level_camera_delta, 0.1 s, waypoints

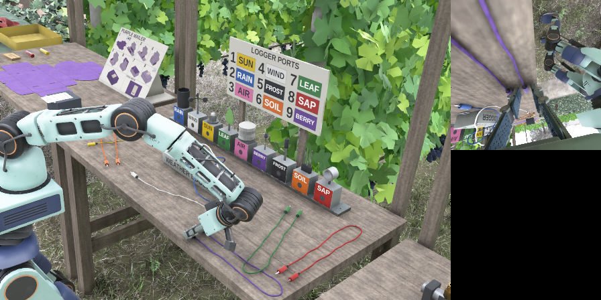R -47 897 1225, -48 70 52, -74 0 -68, 27. Base. Camera 922, 2 45 89, 100 -5 0

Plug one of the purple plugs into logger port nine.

R500502500500500500473 B500500500
